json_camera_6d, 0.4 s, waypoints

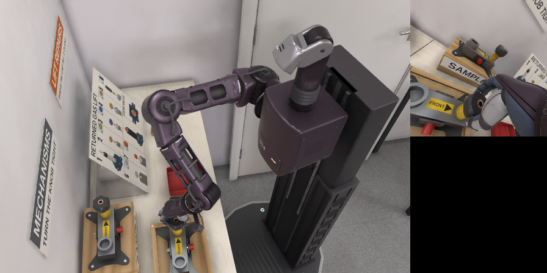R -92 264 1142, 1 62 78, -98 -14 12, 44, tips 10 8 104, 20 64 105, 5 65 105, -8 34 48, -18 34 43. Base. Camera 1190, -1 -62 -78
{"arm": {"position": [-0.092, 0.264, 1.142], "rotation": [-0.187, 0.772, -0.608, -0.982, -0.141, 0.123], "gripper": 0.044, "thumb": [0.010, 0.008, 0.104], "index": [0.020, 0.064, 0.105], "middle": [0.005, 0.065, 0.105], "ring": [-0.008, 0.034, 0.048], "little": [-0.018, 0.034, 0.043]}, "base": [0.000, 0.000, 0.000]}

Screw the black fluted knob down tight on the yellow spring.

{"arm": {"position": [-0.092, 0.262, 1.143], "rotation": [-0.826, 0.450, -0.340, -0.564, -0.644, 0.517], "gripper": 0.029, "thumb": [0.016, 0.030, 0.102], "index": [0.018, 0.053, 0.103], "middle": [0.005, 0.053, 0.102], "ring": [-0.008, 0.034, 0.047], "little": [-0.018, 0.035, 0.043]}, "base": [0.000, 0.000, 0.000]}
